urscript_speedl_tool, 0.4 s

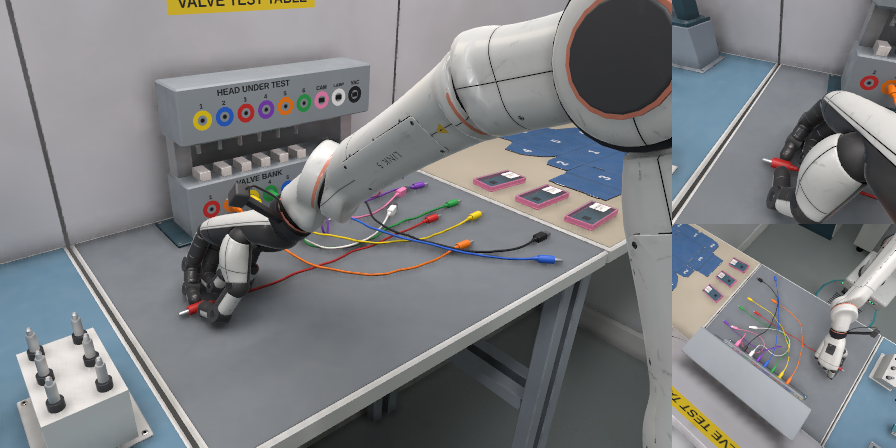R -192 464 629, -39 87 -29, -60 0 80, 1, tips 25 49 154, 26 81 157, 9 62 105, -14 57 94, -30 56 85. Base. Camera 1312, 1 45 89, 100 -1 0

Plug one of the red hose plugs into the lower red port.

speedl(in_tool([-0.003, -0.001, 0.005, 0.00, 0.00, 0.00]), a=5)
rq_move(254)
set_thumb([0.003, 0.019, -0.013])
set_index([0.003, -0.018, -0.014])
set_middle([0.000, -0.002, -0.009])
set_ring([0.000, 0.001, -0.009])
set_little([0.002, 0.000, -0.007])
set_base([0.000, 0.000, 0.000])
